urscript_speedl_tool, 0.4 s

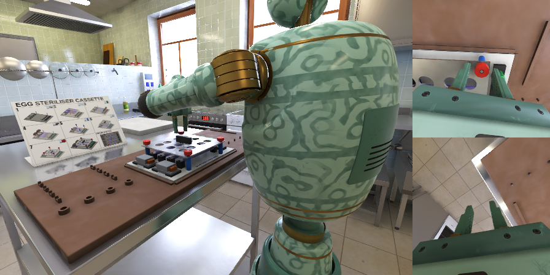R 308 159 1186, 0 100 0, -84 0 -53, 34. L -128 215 954, 0 100 0, 74 0 67, 44. Base. Camera 323, -1 26 97, 100 3 0

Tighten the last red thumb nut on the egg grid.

speedl(in_tool([0.000, 0.000, 0.000, 0.00, 0.00, 0.00]), a=5) # right
rq_move(177) # right
speedl(in_tool([-0.022, -0.038, -0.136, 0.00, 0.00, 0.00]), a=5) # left
rq_move(153) # left
set_base([0.000, 0.000, 0.000])
